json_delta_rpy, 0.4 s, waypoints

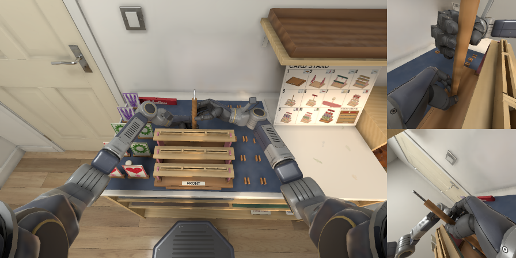R 510 -8 206, -48 88 -1, 87 48 11, 12, tips 15 33 124, 21 61 125, 4 60 125, -13 58 121, -28 58 109. L 508 -3 59, -44 -47 -76, -73 68 0, 12, tips 15 -31 125, 24 -57 126, 6 -59 125, -10 -42 58, -22 -41 53. Base. Head 0 54. Camera 107 0 683, 58 0 -82, 0 -100 0

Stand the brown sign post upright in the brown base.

{"right": {"position": {"x": 0.1, "y": 0.2, "z": -0.8}, "rotation": {"roll": 0.1, "pitch": 0.0, "yaw": 0.0}, "grip": 0.21, "thumb": {"thumb_x": -0.1, "thumb_y": -4.0, "thumb_z": 0.2}, "index": {"index_x": 0.1, "index_y": 4.3, "index_z": 0.0}, "middle": {"middle_x": -0.1, "middle_y": 4.4, "middle_z": 0.0}, "ring": {"ring_x": 0.0, "ring_y": 4.0, "ring_z": 0.1}, "little": {"little_x": 0.0, "little_y": 4.2, "little_z": 0.0}}, "left": {"position": {"x": 0.3, "y": -0.3, "z": -0.7}, "rotation": {"roll": 0.6, "pitch": -0.4, "yaw": 0.4}, "grip": 0.21, "thumb": {"thumb_x": -0.1, "thumb_y": 4.1, "thumb_z": 0.3}, "index": {"index_x": 0.1, "index_y": -4.5, "index_z": 0.2}, "middle": {"middle_x": 0.0, "middle_y": -4.4, "middle_z": 0.2}, "ring": {"ring_x": -0.4, "ring_y": 0.8, "ring_z": 0.6}, "little": {"little_x": 0.0, "little_y": 0.0, "little_z": 1.0}}, "base": {"forward": 0.0, "left": -0.1, "turn_left": 0.0}}
